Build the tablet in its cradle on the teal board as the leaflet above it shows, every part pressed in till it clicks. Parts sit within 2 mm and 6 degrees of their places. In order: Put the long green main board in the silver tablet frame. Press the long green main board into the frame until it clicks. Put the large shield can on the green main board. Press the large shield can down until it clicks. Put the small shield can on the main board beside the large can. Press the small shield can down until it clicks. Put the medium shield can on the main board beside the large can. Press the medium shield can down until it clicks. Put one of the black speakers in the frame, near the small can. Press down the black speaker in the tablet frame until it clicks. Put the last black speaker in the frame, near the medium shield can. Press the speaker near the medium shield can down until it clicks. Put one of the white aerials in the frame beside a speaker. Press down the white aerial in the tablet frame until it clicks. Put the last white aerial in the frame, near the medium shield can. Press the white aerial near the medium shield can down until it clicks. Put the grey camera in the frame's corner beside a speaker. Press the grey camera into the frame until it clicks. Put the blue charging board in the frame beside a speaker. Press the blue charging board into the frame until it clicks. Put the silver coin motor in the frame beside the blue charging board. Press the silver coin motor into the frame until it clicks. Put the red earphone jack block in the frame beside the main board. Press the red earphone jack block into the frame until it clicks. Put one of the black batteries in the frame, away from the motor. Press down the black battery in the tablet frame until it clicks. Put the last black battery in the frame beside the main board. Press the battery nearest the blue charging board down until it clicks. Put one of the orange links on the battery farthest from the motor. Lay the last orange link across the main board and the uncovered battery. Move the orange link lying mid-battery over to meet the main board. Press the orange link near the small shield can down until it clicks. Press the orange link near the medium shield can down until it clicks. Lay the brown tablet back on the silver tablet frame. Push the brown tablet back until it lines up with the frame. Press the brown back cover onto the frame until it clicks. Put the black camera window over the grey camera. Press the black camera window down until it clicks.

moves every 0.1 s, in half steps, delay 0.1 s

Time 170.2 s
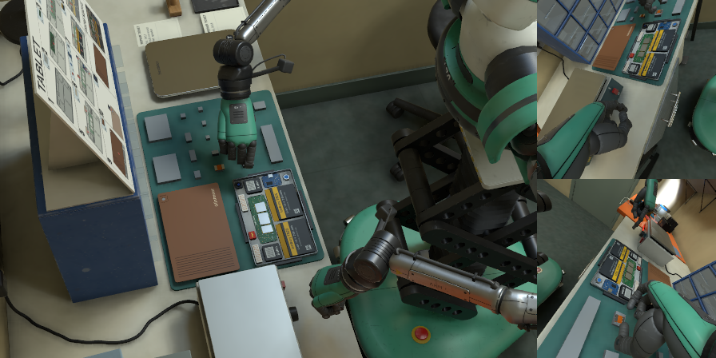C555 R496839499501600499517499402013t517528607i517567608m507543574r490540566l478539559e540778585 L539827409530595489589468469000t532422594i529390621m505459564r490462559l478463555e617749366

hold
hold
hold
R502506501502490501500t500501500i500499500
